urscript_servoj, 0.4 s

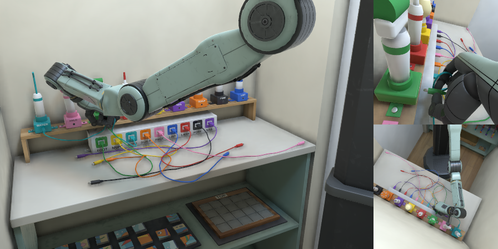R joints 0 54 47 -40 -111 133, 759 -155 108, 28 -23 -93, -73 -68 -5, 0, tips 21 46 128, 25 69 130, 8 54 74, -14 53 67. Torso joints 664. Base. Camera -130 632 533, 52 -78 -35, -84 -55 -2
servoj([0.0084, 0.9453, 0.8222, -0.6895, -1.9415, 2.3174])
rq_move(255)
set_thumb([0.021, 0.046, 0.128])
set_index([0.025, 0.069, 0.130])
set_middle([0.008, 0.054, 0.074])
set_ring([-0.014, 0.053, 0.067])
set_torso([0.664])
set_base([0.000, 0.000, 0.0000])

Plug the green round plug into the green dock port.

servoj([0.0133, 0.9585, 0.7942, -0.6874, -1.9215, 2.3162])
set_thumb([0.023, 0.057, 0.123])
set_index([0.026, 0.059, 0.125])
set_base([0.000, 0.000, -0.0001])
